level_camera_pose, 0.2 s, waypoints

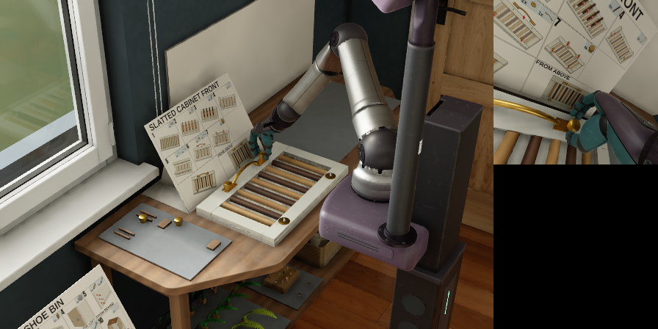R 37 1325 2070, 1 100 0, -65 1 76, 29, tips 15 25 124, 23 69 125, 6 69 125, -10 41 65, -22 39 59. Base. Camera 1382, -1 55 83, 100 1 0
R509831767501600500435501576029t500500500i500500500m500500500r500500500l500500500 B500500500

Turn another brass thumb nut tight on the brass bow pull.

R510831768500600500403500524030m500501500l501500500
